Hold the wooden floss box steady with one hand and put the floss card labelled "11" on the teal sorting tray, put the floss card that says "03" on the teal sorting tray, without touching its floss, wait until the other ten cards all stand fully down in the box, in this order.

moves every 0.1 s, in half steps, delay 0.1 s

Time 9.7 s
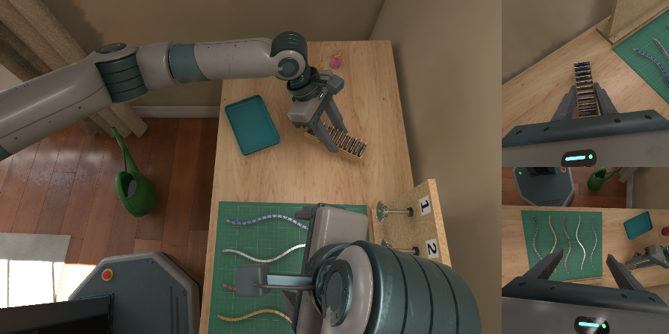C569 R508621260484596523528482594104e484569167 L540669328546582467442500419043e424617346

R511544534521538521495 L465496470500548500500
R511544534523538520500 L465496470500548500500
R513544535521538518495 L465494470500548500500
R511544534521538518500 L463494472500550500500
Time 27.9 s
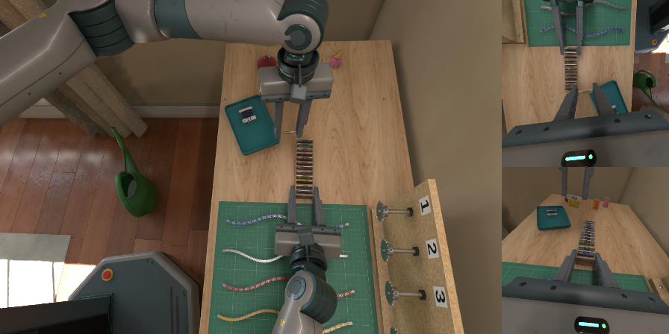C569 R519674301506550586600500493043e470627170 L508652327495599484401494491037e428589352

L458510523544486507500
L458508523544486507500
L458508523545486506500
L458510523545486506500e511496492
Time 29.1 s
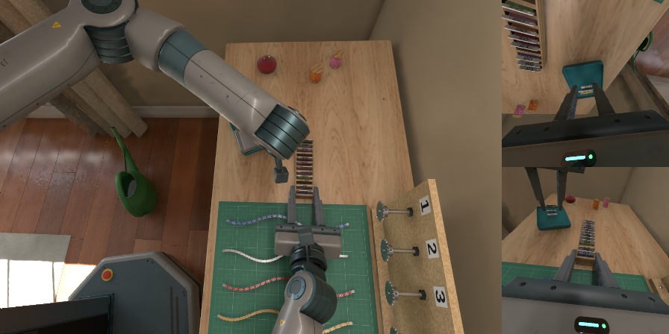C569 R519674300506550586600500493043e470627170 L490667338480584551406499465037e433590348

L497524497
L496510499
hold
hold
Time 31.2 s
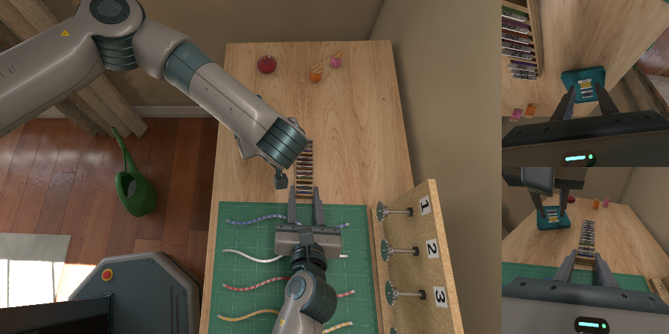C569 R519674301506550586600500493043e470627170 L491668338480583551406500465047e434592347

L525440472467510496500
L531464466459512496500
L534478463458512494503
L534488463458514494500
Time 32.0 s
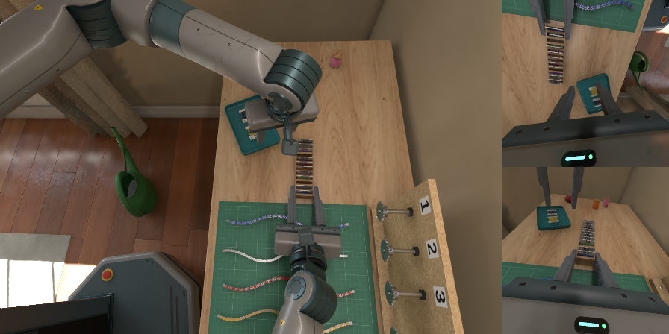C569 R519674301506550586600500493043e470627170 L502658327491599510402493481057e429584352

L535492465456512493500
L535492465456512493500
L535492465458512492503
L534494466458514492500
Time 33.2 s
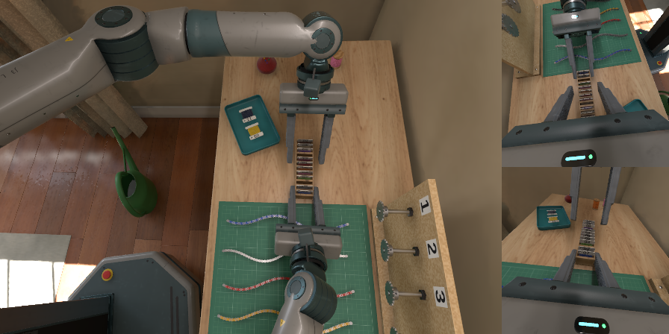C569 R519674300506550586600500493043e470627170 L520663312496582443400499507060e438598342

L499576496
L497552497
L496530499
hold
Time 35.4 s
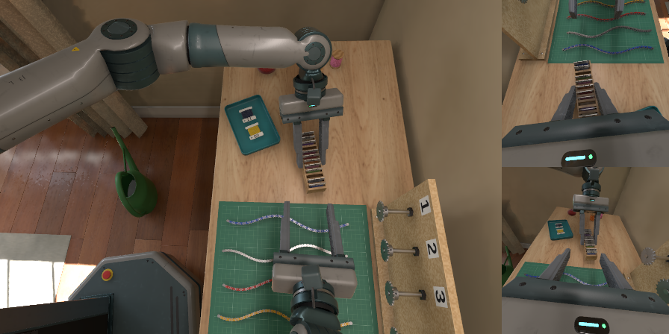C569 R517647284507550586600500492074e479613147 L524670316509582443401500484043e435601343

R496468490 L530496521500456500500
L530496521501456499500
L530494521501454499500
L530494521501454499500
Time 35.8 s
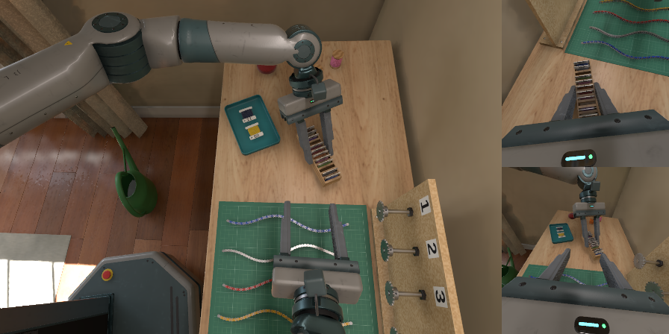C569 R517642283507550586600500492074e481608145 L530670319523582448409500459043e430602347

L530496521500456500500
L528496523500456500500
L528496523499456499500
L528496523499454499500e494492508
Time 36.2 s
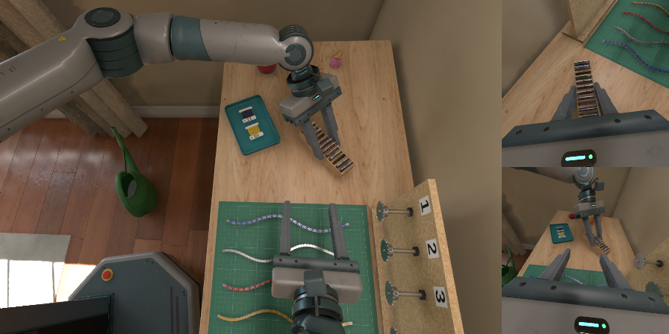C569 R517642283506550587600500493074e481608145 L536669324537582457425500434043e426601351

L528496523500454500500
L530494524501456499500
L528496523501456499500
L528496523501456499500
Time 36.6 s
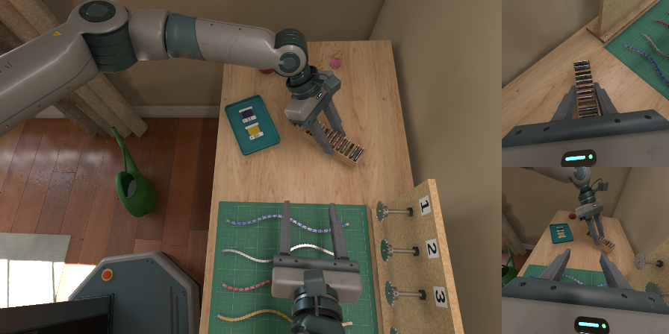C569 R517642283506550587600500493074e481608145 L541669329548582468445500417043e424599353

L528498523500456500500
L528498523500456500500
L527500521500456500500
L525504520501460499500
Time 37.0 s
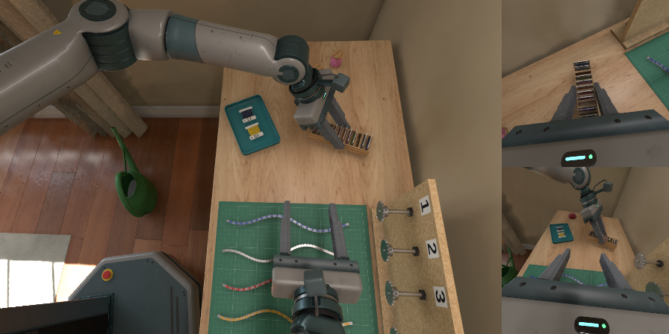C569 R517642283506550587600500493074e481608145 L546670333554582482468500405043e426598352

L518514516501468499500
L511522511501476499500
L504524507500486500500
L501518501
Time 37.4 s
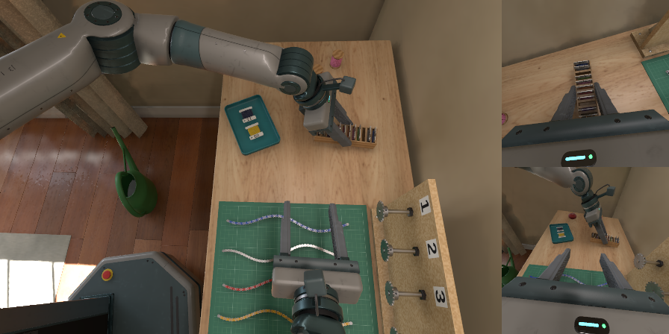C569 R517642283506550587600500493074e481608145 L549673335556582490483500402043e427598351

L499508499e508502492
L499502496
hold
hold
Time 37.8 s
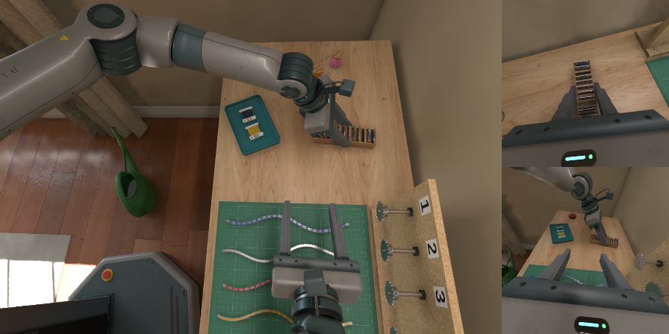C569 R517642283506550587600500493074e481608145 L549675336557582491484500401043e428599350

hold
hold
L499498499500500500519
hold
hold
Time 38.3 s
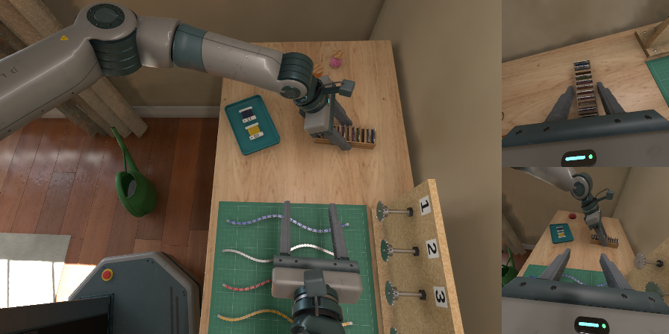C569 R517642283506550587600500493074e481608145 L549675336556582491484500401062e428599350

hold
L496494499501500499505
L493480499
L489462500500500500509
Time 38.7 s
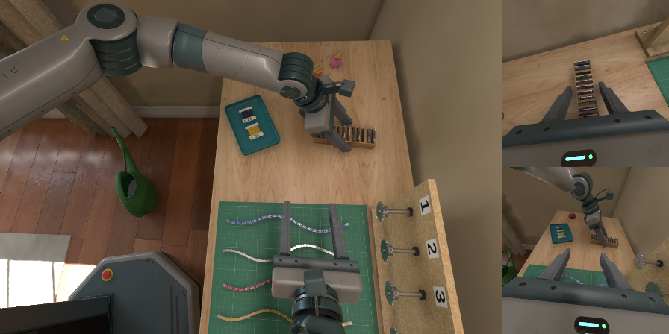C569 R517642283506550587600500493074e481608145 L549675336557582491484500401067e428599350

L482436499
L475418500500500503504
L463402503501500507500
L456394504503500511500
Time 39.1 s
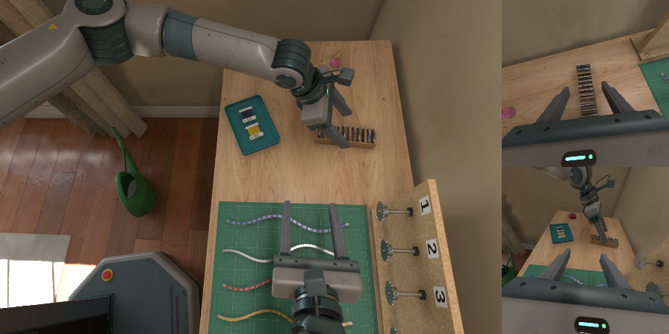C569 R517642283506550587600500493074e481608145 L545663336556583491484500401080e424593354

L448398507503500514500e486444520
L446408506503500517500e487442516
L453426504503500517500e499454507
L463442503501500516500
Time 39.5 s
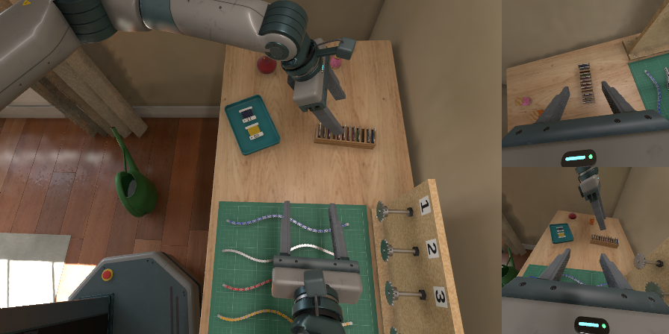C569 R517642283506550587600500493074e481608145 L538648337550586493485501401080e421586357

L476464501
hold
hold
hold
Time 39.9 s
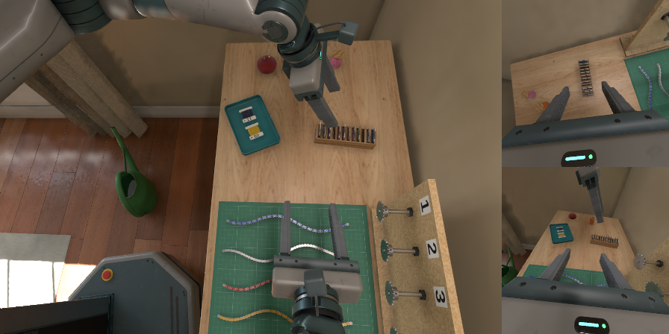C569 R517642283506550587600500493074e481608145 L534643338545589493485500401080e420581358

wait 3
L499498496
hold
hold
L500496497
hold
hold
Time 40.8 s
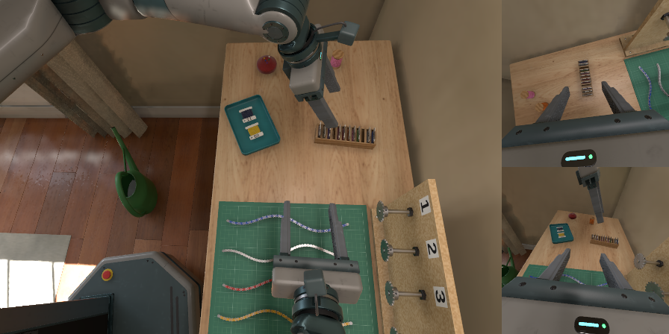C569 R517642283506550587600500493074e481608145 L535643338545589493484500401080e420581358

hold
hold
hold
hold
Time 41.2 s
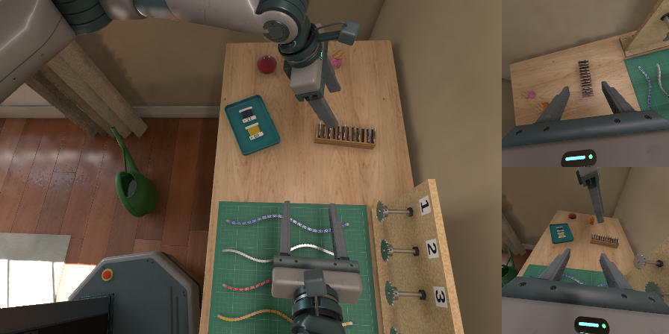C569 R517642283506550587600500493074e481608145 L535643338545589493484500401080e420581358

hold
hold
hold
hold
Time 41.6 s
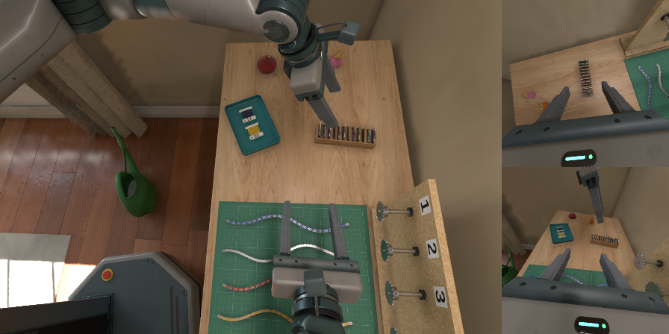C569 R517642283506550587600500493074e481608145 L535643338545589493484500401080e420581358

done
